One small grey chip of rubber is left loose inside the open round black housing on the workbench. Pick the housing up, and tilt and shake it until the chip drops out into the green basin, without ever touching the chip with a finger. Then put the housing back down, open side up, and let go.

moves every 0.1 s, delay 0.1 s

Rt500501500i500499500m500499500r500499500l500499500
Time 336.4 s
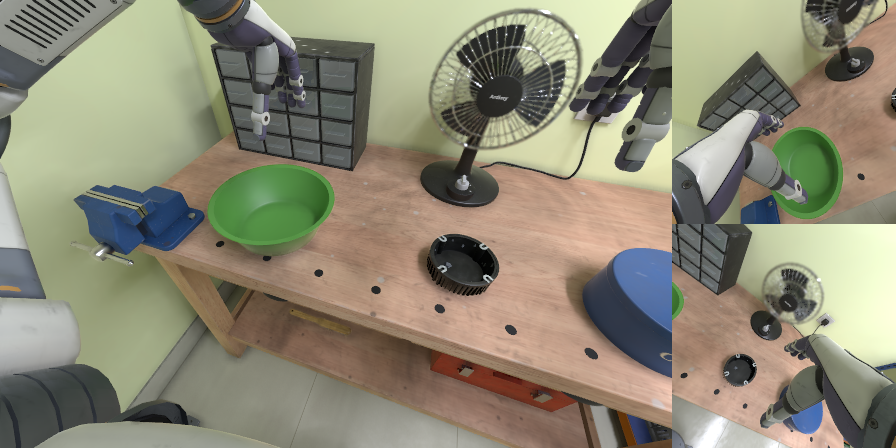C544 R564525314500600500533500594096t515488623i521606624m504606625r487607622l472604602e622502246 L483539352500600500467500406096t515512623i521394624m504394625r487393622l472396602e400527320

R499502501500501500500t500512501i500488501m500488500r500488500l500491505 L500497499
R498506504500503499500t500511501i500487501l500492504 L499492496
R496514508500506498500t500514501i500487501m500488500r500489500 L497483492
R494522512500510498500t500513500i500488500m500488500r500488500l501489503 L495473487
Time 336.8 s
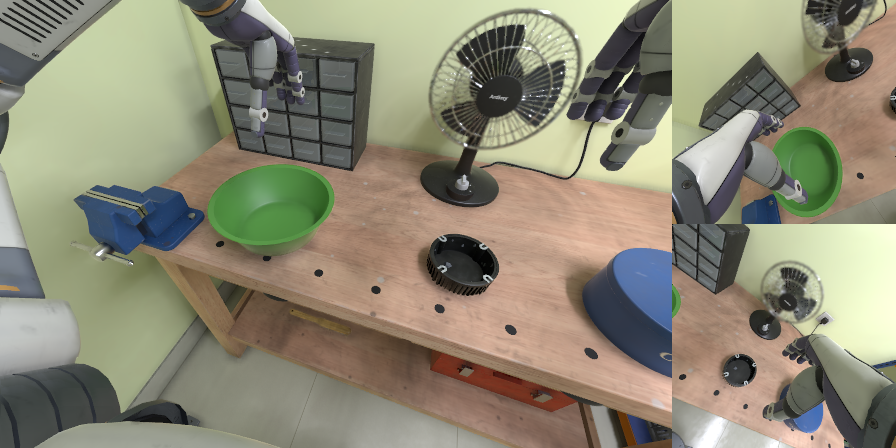C544 R564526315501600500536500593081t515499624i521593625m504596625r487596622l472596607e621502247 L482536351500600500467500406096t515512623i521394624m504394625r487393622l472396602e400526320

R492529516499513497500t500512500i500489500m500488500r500488500l500487502 L494464483
R491533518499516497500t500512500i500490500m500488500r500488500l500487501 L493457480e505477493
R490535518500517496500t500511500i500489500m500488500r500488500 L492454479e503469485
R490534518500517496500t500510500i500490500m500489500r500489500l499493499 L492453478e501464478
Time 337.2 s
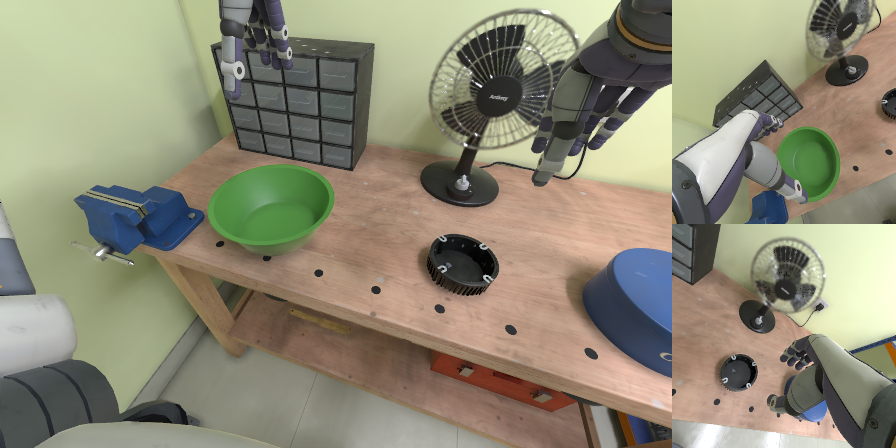C544 R560539321505600498554499584052t515513624i521580626m504581625r488581622l473580610e616501255 L480520343500600500467500406096t515512623i521394624m504394625r487393622l472396602e402519318

R491533516499517496500t500503500i500494500m500495500r500495500l500497500e474496528 L493456479e500466476
R492532515500517496500t500502500i500497500m500496500r500496500l500496500e470491523 L494461481e503473482
R493531515500517496500t500499500i500498500m500499500e469491521 L495471486e504483489
R493529514500517497500t500507499i500495499m500497499e468495522 L497482492e503489492
